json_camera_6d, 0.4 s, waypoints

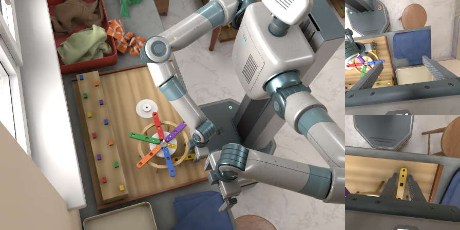R 97 176 1540, -8 46 89, 24 87 -43, 36. L 138 233 1131, -7 46 89, 29 86 -42, 128. Base. Camera 1465, 7 -46 -89
{"right": {"position": [0.097, 0.176, 1.540], "rotation": [0.967, -0.184, 0.177, 0.244, 0.871, -0.427], "gripper": 0.036}, "left": {"position": [0.138, 0.233, 1.131], "rotation": [0.954, -0.227, 0.194, 0.290, 0.861, -0.419], "gripper": 0.128}, "base": [0.000, 0.000, 0.000]}

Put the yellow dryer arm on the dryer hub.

{"right": {"position": [0.097, 0.176, 1.540], "rotation": [0.969, -0.179, 0.169, 0.236, 0.869, -0.434], "gripper": 0.000}, "left": {"position": [0.138, 0.233, 1.131], "rotation": [0.954, -0.226, 0.195, 0.290, 0.860, -0.420], "gripper": 0.128}, "base": [0.000, 0.000, 0.000]}
